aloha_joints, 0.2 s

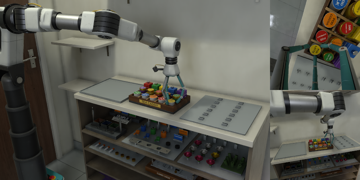R joints 83 82 -106 77 94 -67 5, 428 -713 56, 0 0 -100, 99 -17 0, 49, tips 0 -30 200, 27 15 200, -26 16 200. Torso joints 495. Base. Camera -708 -1269 604, 77 53 -36, 55 -83 -4
[1.445, 1.424, -1.843, 1.346, 1.638, -1.175, 0.084, 0.28, 0.000, -0.030, 0.200, 0.027, 0.015, 0.200, -0.026, 0.016, 0.200, 0.495, 0.000, 0.000, 0.000]

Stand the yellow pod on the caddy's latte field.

[1.447, 1.426, -1.841, 1.348, 1.637, -1.178, 0.085, 0.28, 0.000, -0.030, 0.200, 0.027, 0.016, 0.200, -0.026, 0.016, 0.200, 0.495, 0.000, 0.000, 0.000]
